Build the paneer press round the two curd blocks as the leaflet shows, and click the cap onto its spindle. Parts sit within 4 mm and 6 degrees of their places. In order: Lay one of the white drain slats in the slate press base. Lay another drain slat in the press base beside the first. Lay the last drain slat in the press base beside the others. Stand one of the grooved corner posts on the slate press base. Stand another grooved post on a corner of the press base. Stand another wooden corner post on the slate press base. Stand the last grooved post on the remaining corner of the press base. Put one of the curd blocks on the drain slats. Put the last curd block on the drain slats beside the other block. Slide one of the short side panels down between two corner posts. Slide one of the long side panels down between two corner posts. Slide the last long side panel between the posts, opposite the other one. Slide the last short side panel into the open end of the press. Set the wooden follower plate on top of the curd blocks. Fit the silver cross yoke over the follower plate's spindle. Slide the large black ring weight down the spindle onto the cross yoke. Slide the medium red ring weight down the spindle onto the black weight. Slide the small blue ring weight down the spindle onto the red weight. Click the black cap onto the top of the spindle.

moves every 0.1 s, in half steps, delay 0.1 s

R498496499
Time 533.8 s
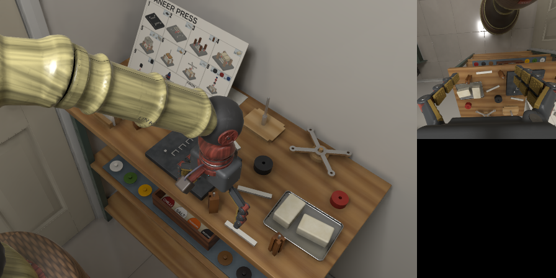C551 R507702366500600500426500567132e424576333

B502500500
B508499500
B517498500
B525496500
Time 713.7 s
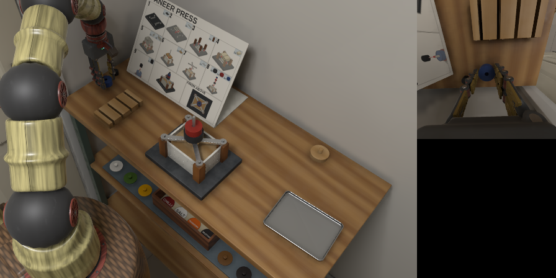C551 R417759523501600500435501424040e420626437

R567430432
R572436429
R570442428
R572444426
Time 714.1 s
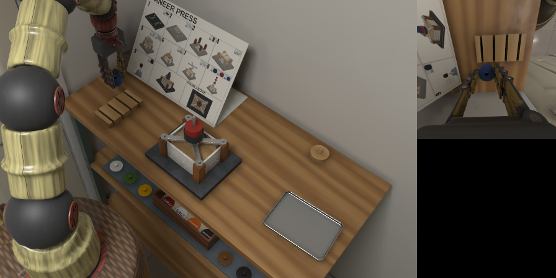C551 R431744508500600501435501424039e429608422

R573444424
R576446424
R576448424
R576450424
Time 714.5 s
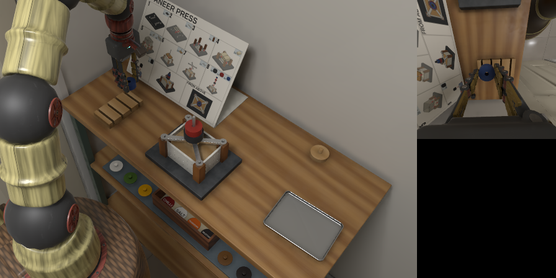C551 R444735495500600501435501424039e434600412

R576450424
R577452422
R577452422
R577454422
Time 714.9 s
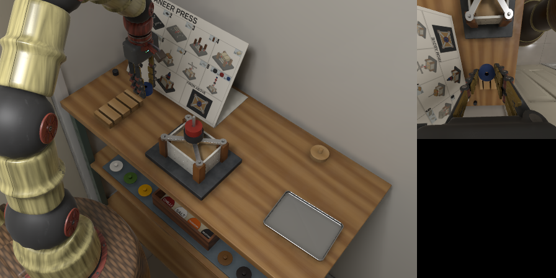C551 R460726480500600501435501424039e439591399

R577454422
R578458421
R578458421
R578460421
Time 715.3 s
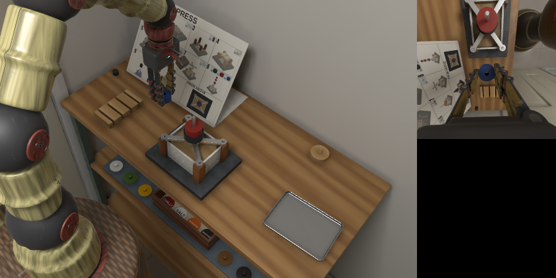C551 R475718465500600501435501424039e442585386

R577462422
R569472429
R557480443
R537496463
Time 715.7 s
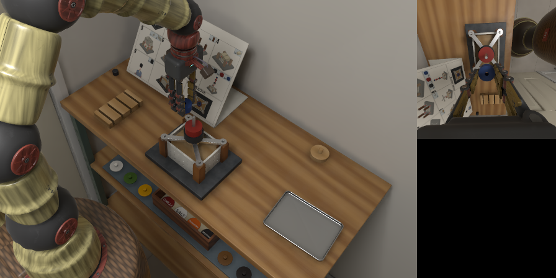C551 R490711450500600501435500424039e444581376

R519506481
R506508492
hold
hold
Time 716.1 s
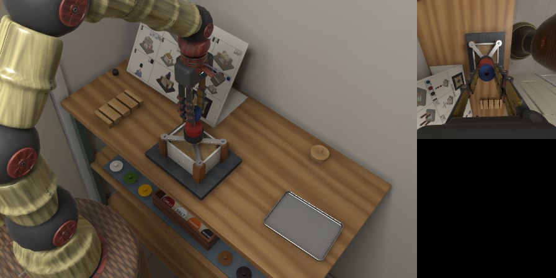C551 R495712445500600500435500424039e446581374

hold
hold
R501502498
R500510500
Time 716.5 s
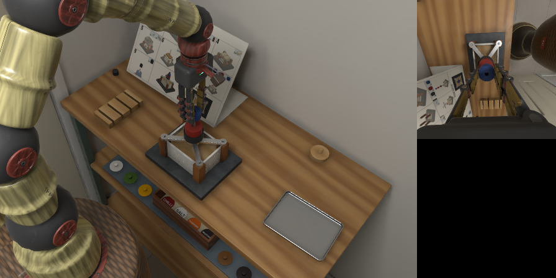C551 R495712445501600500435500424039e446581374

R500520500
R501526498
R500532497
R500536497
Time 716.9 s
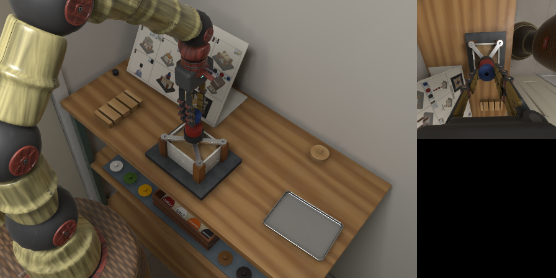C551 R495716445500600499435500424039e447583377

R500530497
R500520497
hold
hold
